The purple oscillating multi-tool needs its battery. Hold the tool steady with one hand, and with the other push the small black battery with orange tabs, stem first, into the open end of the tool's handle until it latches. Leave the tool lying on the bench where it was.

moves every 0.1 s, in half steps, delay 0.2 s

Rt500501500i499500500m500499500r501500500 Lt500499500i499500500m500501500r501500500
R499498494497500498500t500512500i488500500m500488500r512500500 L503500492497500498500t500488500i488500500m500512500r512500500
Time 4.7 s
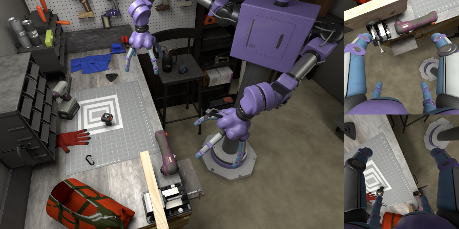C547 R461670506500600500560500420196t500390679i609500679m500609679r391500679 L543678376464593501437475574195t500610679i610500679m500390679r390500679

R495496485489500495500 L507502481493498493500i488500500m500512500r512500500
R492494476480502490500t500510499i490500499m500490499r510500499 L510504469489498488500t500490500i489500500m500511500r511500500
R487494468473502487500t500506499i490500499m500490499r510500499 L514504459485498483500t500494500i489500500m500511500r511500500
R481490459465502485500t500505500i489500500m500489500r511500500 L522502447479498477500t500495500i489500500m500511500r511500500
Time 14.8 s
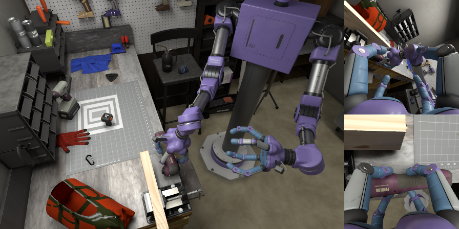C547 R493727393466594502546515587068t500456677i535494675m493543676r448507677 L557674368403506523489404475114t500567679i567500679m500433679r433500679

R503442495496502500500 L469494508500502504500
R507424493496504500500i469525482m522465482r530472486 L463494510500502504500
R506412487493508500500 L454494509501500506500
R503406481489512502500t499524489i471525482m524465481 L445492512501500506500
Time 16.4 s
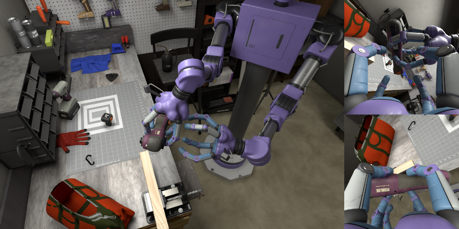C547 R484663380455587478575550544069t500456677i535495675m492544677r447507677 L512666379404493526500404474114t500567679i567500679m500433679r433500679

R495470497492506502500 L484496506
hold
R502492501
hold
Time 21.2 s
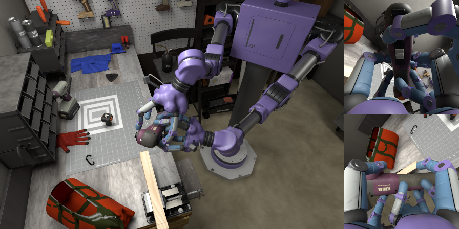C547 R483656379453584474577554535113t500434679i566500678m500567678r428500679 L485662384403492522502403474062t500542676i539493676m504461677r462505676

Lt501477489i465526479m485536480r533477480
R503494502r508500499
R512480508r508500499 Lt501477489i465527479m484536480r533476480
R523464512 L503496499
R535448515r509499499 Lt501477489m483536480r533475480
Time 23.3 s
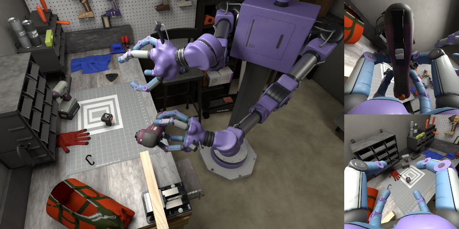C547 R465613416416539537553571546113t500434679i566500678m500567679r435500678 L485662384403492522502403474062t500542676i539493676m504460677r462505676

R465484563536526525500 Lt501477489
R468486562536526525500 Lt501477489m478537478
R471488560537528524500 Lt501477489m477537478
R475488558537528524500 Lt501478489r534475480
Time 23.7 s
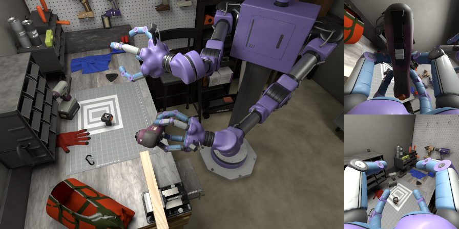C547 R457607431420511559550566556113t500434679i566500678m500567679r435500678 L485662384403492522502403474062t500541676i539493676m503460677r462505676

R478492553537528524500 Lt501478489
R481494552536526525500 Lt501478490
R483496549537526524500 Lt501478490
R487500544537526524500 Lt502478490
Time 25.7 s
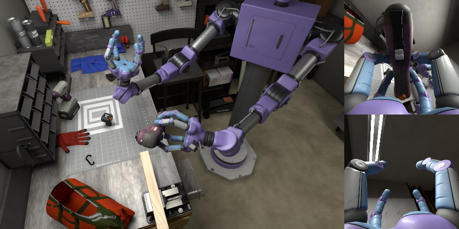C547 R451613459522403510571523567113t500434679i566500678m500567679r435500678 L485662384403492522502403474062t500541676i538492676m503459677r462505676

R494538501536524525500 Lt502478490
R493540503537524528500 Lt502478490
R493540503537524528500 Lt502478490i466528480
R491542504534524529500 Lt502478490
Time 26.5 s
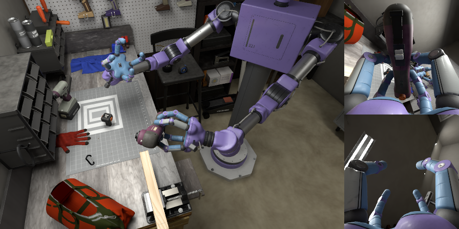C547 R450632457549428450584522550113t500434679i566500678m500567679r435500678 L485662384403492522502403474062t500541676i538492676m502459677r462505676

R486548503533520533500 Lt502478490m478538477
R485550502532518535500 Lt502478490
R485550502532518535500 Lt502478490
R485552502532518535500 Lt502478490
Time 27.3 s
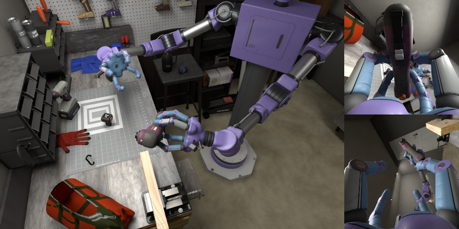C547 R443656456551488415580544542113t500434679i566500678m500567679r435500678 L485662384403492522502403474062t500541676i538492676m502459677r461505676

R477554499530514538500 Lt502478490
R475556498530514538500 Lt502479490
R472556499530514538500 Lt502479490
R468556498529514540500 Lt502479490
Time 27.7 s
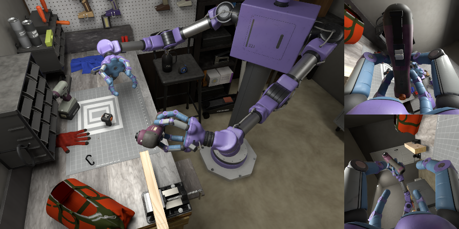C547 R438669456541521411571555545113t500434679i566500678m500567679r435500678 L485662384403492522502403474062t500541676i538492676m502459677r461505676

R472548499525512535500 Lt502478490
R486524500514508519500 Lt502479490
Lt502479490
Lt502479490
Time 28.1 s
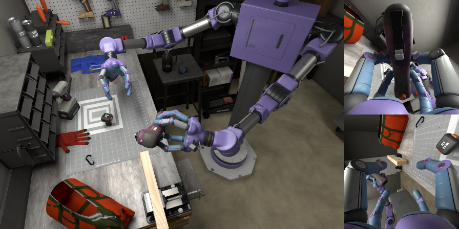C547 R431680455524546414560562550113t500434679i566500678m500567679r435500678 L485662384403492522502403474062t500541676i538492676m502460677r461505676

R502500501500500500500 Lt502479490
R494510501505502508500 Lt502479490
R480532502514508523500 Lt502479490
R468550501522512536500 Lt502479490
R462558500525512539500 Lt502479490
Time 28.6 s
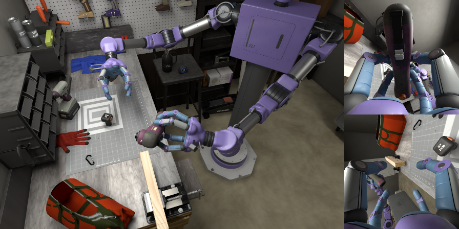C547 R431681456522548415559563551113t500434679i566500678m500567679r435500678 L485662384403492522502403474062t500541676i538492676m502460677r461505676

R461558501524512541500 Lt502479490
R463560505524514541500 Lt502479490
R468556506520512539500 Lt502479490
R473552504517510532500 Lt502479490
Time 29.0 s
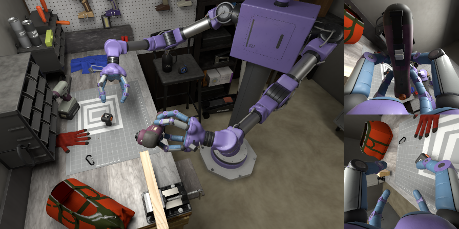C547 R423692456503563422547568556113t500434679i566500678m500567679r435500678 L485662384403492522502403474062t500541676i538492676m502460677r461505676

R480544506514508526500 Lt502479490
R487534506512504522500 Lt502479490
R491522504508502514500 Lt502479490
R496510502503502507500 Lt502479490
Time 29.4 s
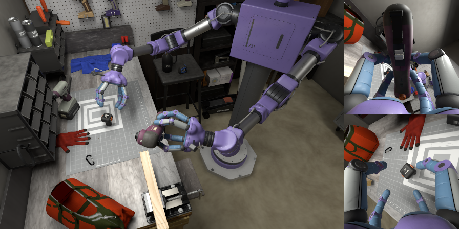C547 R415705458478571433533570564113t500434679i566500678m500567679r435500678 L485662384403492522502403474062t500541676i538492676m502460677r461505676

Lt502479490
Lt502479490
R500500500 Lt502479490
R498504499500498500500t500505500i495500500m500495500r505500500 Lt502479490
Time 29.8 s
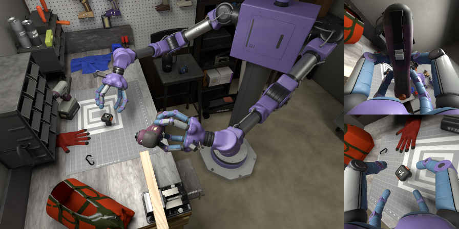C547 R414708458472572436529570566113t500434679i566500678m500567679r435500678 L485662384403492522502403474062t500541676i538492676m502460677r461505676

R496510495500494500500 Lt502479490
R493518488500490500500t500505500m500495500 Lt502479490
R490522482500488500500t500505500i495500500m500495500r504500500 Lt502479490
R491526477500488500500t500505500m500495500r504500500 Lt502479490
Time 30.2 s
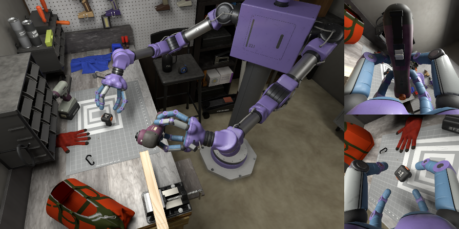C547 R413710457474572435527570567105t500438679i562500679m500563679r438500678 L485662384403492522502403474062t500541676i538492676m502460677r461505676

R492530476500490500500t500505500i495500500m500495500r504500500 Lt502479490
R492528476t500505500i496500500m500495500r504500500 Lt502479490
R492524479t500505500i495500500m500495500r504500500 Lt502479490
R495518482t500505500i496500500m500495500r504500500 Lt502479490
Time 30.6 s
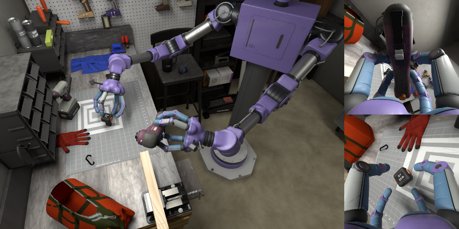C547 R411716452480572433521570569093t500444679i557500679m500557679r443500678 L485662384403492522502403474062t500541676i538492676m502460677r461505676

R498510492502500501500t500505500i496500500m500496500r504500500 Lt502479490
Rt500505500i496500500m500496500r504500500 Lt502479490
Rt500505500i496500500m500496500r504500500 Lt502479490
Rt500505500i496500500m500496500r504500500 Lt502479490
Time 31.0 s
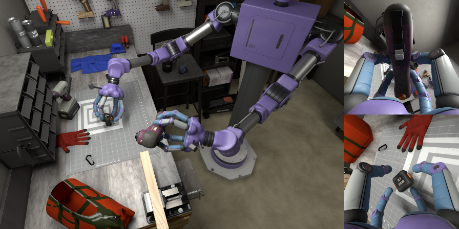C547 R411719449480572434521569569081t500451679i552500679m500552679r447500678 L485662384403492522502403474062t500541676i538492676m502460677r461505676

Rt500505500i496500500m500496500r504500500 Lt502479490
Rt500505500i496500500m500496500r504500500 Lt502479490
Rt500505500i496500500m500496500r504500500 Lt502479490
Rt500505500i496500500m500496500r504500500 Lt502479490
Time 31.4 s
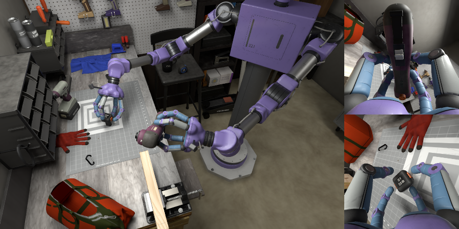C547 R411719449480572434521569569070t500458679i547500678m500547679r452500678 L485662384403492522502403474062t500541676i538492676m502460677r461505676

Rt500505500i496500500m500496500r504500500 Lt502479490
Rt500505500i496500500m500496500r504500500 Lt502479490
Rt500505500i496500500m500496500r504500500 Lt502479490
Rt500505500i496500500m500496500r504500500 Lt502479490
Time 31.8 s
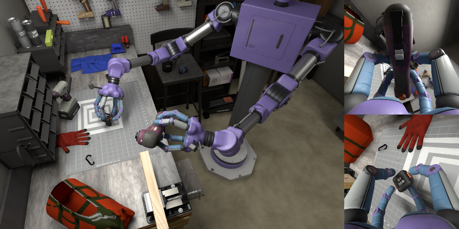C547 R411719449480572434521569569059t500464679i543500678m500542679r457500678 L485662384403492522502403474062t500541676i538492676m502460677r461505676

Rt500505500i496500500m500495500r504500500 Lt502479490
Rt500505500i496500500m500495500r504500500 Lt502479490
Rt500505500i496500500m501500500r504500500 Lt502479491
Rt500505500i501500500m500501500r504500501 Lt502479491
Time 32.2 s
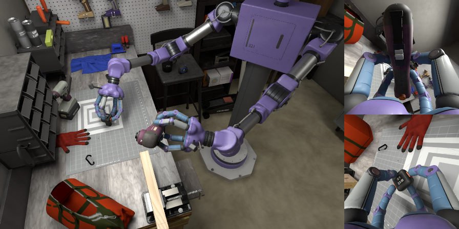C547 R411719449480572434521569569048t500471679i538500679m500538679r462500678 L485662384403492522502403474062t500541676i538492676m502460677r461505676

Rt500505500i501500500r499500501 Lt502479490
Rt500508496i487500495m500487495r511500495 Lt502479490
R500494500t500517490i470500486m500471487r527500486 L502496501500502500500t502479490
R503478499t500526483i458500476m500458476r540500476 L507498504504504498500t502479490
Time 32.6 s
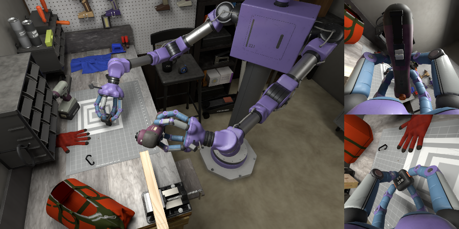C547 R411719449479572434521569569043t500476679i538500679m500538679r464500679 L485662384403492522502403474062t500541676i538492676m502460677r461505676

R507458497497496501500t500525484i458500475m501458475r540500476 L511502505508506495500t503479490
R519442493496490502500t500523485 L516504508513508494500t503479490
R530434486495486504500r540500475 L515506510517508492500t503479490
R544426479493480507500t500520487 L517508511520510487500t503479490
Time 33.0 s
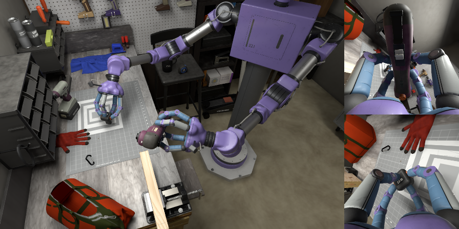C547 R412713449481571433520570569034t500481676i535500678m500535678r466500678 L487663385403494525498405469062t500541676i538492676m502460677r461505676

R554424475492474509500i459501475 L516508512523510486500t503479490
R560422472489470510500 L516506512524510484500t503479490
R564420474488470511500 L515508514525510483500t503479490
R565422475488470511500t500519488r540501475 L510506514525510483500t503479490
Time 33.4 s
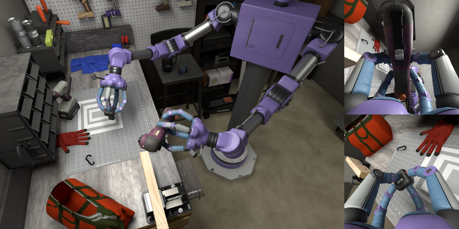C547 R420700445486568428507573568034t500481675i535500678m500535678r466500678 L490665387405498530488411455062t500541676i538492676m502460677r461505676

R568422475486470510500 L508506514525508483500t503479490
R568422475486470510500i458502474 L508506514525506480500t503479490
R569422477486470510500 L508506514525506480500t503479490
R569422477484472511500 L505506515525506480500t503479490
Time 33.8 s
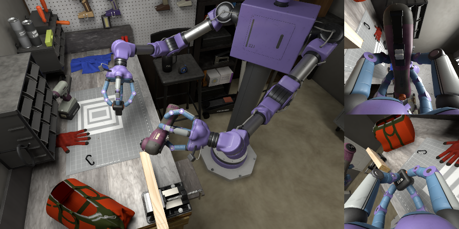C547 R436681438499560420485579559034t500481675i535500678m500535678r466500678 L492669390407505537471427438062t500541676i538492676m502460677r462505676

R568424479484472511500 L503508514525504480500t503479490
R570424483484472511500 L501506513523502482500t503479490
R572424487484474511500t500518489i458502474r540501474 L501504513523502482500t503479490
R572424491483474513500 L500504514525502480500t503479490
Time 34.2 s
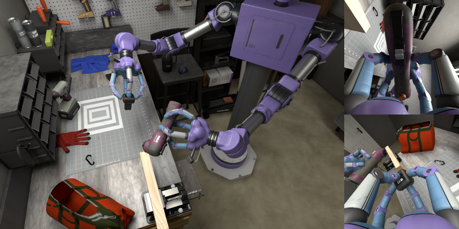C547 R451665433511551415467583545034t500481675i535500678m500535678r466500678 L493671393410511542459447426062t500541676i538492676m502460677r462505676

R573424494483474513500 L499504516525502480500t503479490
R575428498484472514500 L498506515525500480500t503479490
R579430503483472515500 L498506515525500480500t503479490
R582434509483470515500 L496504517525500480500t503479490
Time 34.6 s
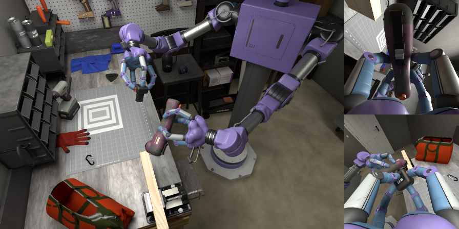C547 R467649431523542412452583528034t500481676i535500678m500535678r466500678 L493673396413517546451469418062t500541676i538492676m503460677r462505676

R584446513483470515500 L496504517525500480500t503479490
R586460514484470514500t500517490i458503474r541502474 L495504516523500482500t503478490
R586472514488470511500 L493504515522498483500t503478490
R577486513491474506500 L493502515519498486500t503478490
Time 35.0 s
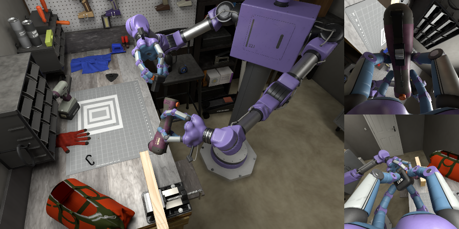C547 R485636433537536414438578506034t500481676i535500678m500535678r466500678 L492675400415521549449494414062t500542676i538493676m503460677r462505676

R566496511493478503500 L496502514515498488500t503478490
R551504509496482502500 L496498510511500490500t503478490
R536504506497488501500 L498500506507500493500t503478490
R517502504 Lt503478490
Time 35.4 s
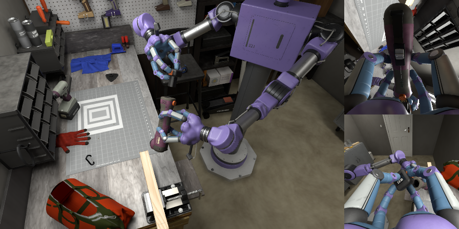C547 R501633436550533420434575490034t500481676i535500678m500535678r466500678 L491677403417523551450512414062t500542676i538493676m503460677r462506676

R505498503500498500500t500516491i458504473m501459475r541502473 Lt503478490
Lt503478490
L500496500t503478490
R497502498499498497500 Lt503478490
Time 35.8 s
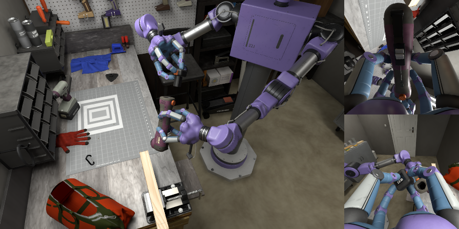C547 R505634437553533422435575487034t500481676i535500678m500535678r466500678 L491677404418524552451516414062t500542676i538493676m503460677r462506676

R489508495496494495500 Lt503478490
R479514492494490491500 Lt503478490
R467522489492486486500t500515492r541503473 Lt503478490
R460524484490484482500 Lt503478490
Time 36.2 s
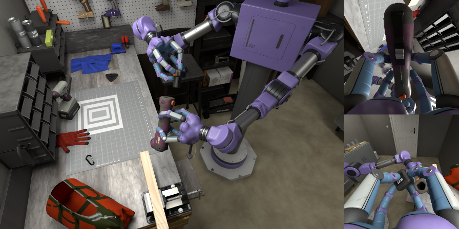C547 R503635436556530423437576484034t500481676i535500678m500535678r466500678 L491677404418524552451515414062t500542676i538493676m503460677r462506676

R459526483490484482500 Lt503478490
R465524485491486485500 Lt503478490
R475520487494490491500 Lt503478490
R486518489496494495500 Lt503478490
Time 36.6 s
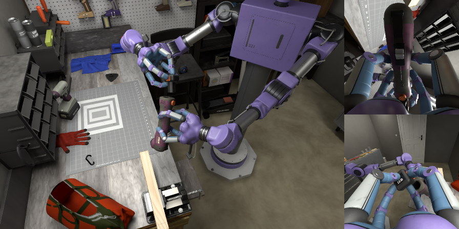C547 R496639433566519428448581474035t500481676i535500678m500535678r466500678 L491677404418524552451515414062t500542676i538493676m503460677r462506676

R494516491 Lt503478490
R492514495t500514492i457504472m502459474 Lt503478490
R489512498 Lt503478490
R489508502 Lt503478490
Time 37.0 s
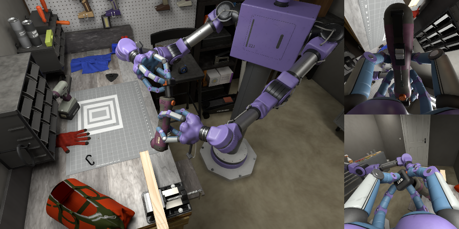C547 R492643431571513431454583468035t500481676i535500678m500535678r466500678 L491677404418524552451515414062t500542676i538493676m503460677r462506676

R489506502502502501500 Lt503478490
R492504502502504504500t500513493 Lt503477490
R498500499505506508500 Lt503477490
R506498499510510511500m502458473r542503472 Lt503477489
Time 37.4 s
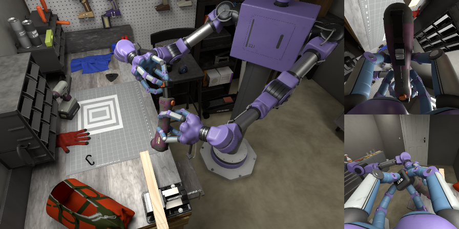C547 R490645431571514430453583469034t500481676i535500678m500535678r466500678 L491677404418524551451516414062t500542677i538493676m502461677r462506677

R509496496512514515500 Lt503477489
R510496495513514517500i457505472m502459474 Lt503477489
R510494495513514517500 Lt503477489r534473479
R512494496513514517500 Lt503477489
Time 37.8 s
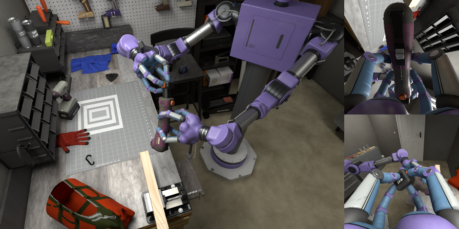C547 R491645430564524427445580477035t500481676i535500678m500535678r466500678 L491677404418525551451515414062t500542677i538493676m502461676r462506677

R512496496512512515500 Lt503477489
R509500494508510510500t500512494 Lt503477489
R504504490 Lt503477489
R502506494500500500500 Lt503477489
